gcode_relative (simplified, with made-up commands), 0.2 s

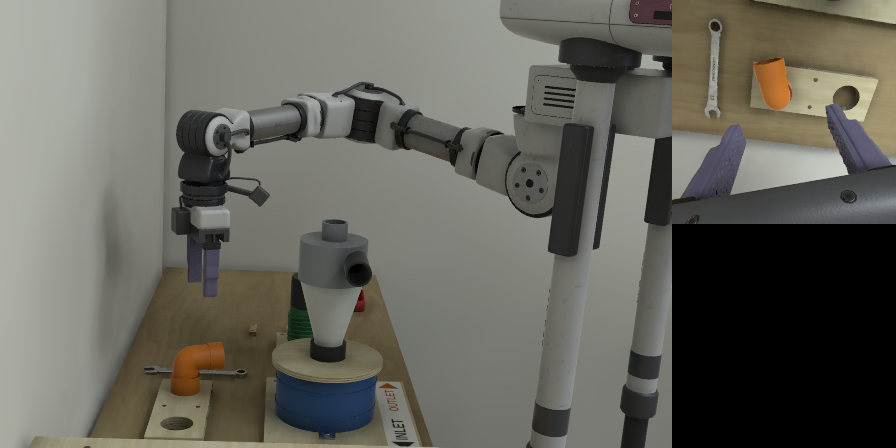R 600 376 197, -1 0 -100, -91 42 1, 70. Base. Camera -445 1317 613, 63 -75 -22, -76 -65 6

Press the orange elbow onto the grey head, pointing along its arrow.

G91 G1 X12.8 Y7.2 Z-37.9
